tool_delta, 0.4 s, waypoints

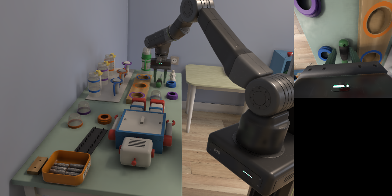R 96 548 1331, 0 100 1, -99 0 12, 42. Base. Camera 585, 2 45 89, 100 -4 0

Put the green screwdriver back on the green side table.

R500500405500500500500 B500500500
